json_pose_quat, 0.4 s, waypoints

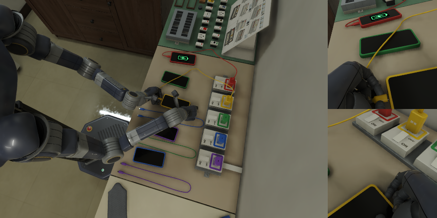R 594 -173 2, -2 45 -89, 95 -27 -15, 17, tips 18 27 104, 16 75 108, 6 45 63, -10 43 56, -22 42 51. L 500 -66 -2, 34 -31 -89, -59 -81 6, 0, tips 14 -38 105, 18 -58 108, 6 -45 63, -10 -42 56, -22 -41 51. Base. Camera 373 -460 920, 12 34 -93, 90 -42 -4
{"right": {"position": [0.594, -0.173, 0.002], "rotation": [0.191, -0.787, -0.572, -0.128], "gripper": 0.017, "thumb": [0.018, 0.027, 0.104], "index": [0.016, 0.075, 0.108], "middle": [0.006, 0.045, 0.063], "ring": [-0.010, 0.043, 0.056], "little": [-0.022, 0.042, 0.051]}, "left": {"position": [0.500, -0.066, -0.002], "rotation": [0.097, 0.927, -0.295, 0.212], "gripper": 0.000, "thumb": [0.014, -0.038, 0.105], "index": [0.018, -0.058, 0.108], "middle": [0.006, -0.045, 0.063], "ring": [-0.010, -0.042, 0.056], "little": [-0.022, -0.041, 0.051]}, "base": [0.000, 0.000, 0.000]}

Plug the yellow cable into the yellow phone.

{"right": {"position": [0.588, -0.166, -0.010], "rotation": [0.197, -0.783, -0.578, -0.121], "gripper": 0.003, "thumb": [0.017, 0.027, 0.105], "index": [0.017, 0.065, 0.106], "middle": [0.006, 0.045, 0.064], "ring": [-0.010, 0.042, 0.056], "little": [-0.021, 0.042, 0.051]}, "left": {"position": [0.506, -0.073, -0.004], "rotation": [0.103, 0.926, -0.299, 0.207], "thumb": [0.021, -0.059, 0.090], "index": [0.023, -0.034, 0.091], "ring": [-0.010, -0.042, 0.057], "little": [-0.021, -0.041, 0.051]}}
